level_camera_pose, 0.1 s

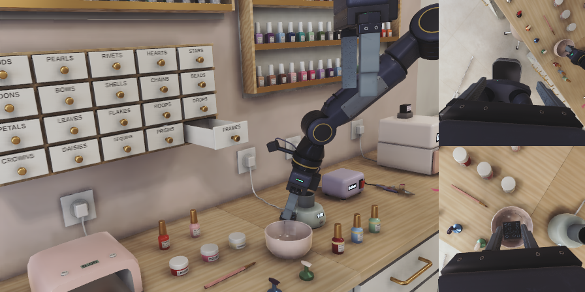R 146 383 881, -31 94 12, 30 -2 95, 39. L 184 47 517, 0 100 0, 14 0 99, 110. Camera 494, -2 23 97, 100 7 0
R536596470469594512530498595039 L546512379500600500514500599110

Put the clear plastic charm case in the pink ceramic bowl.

R536596470469594512530498595034
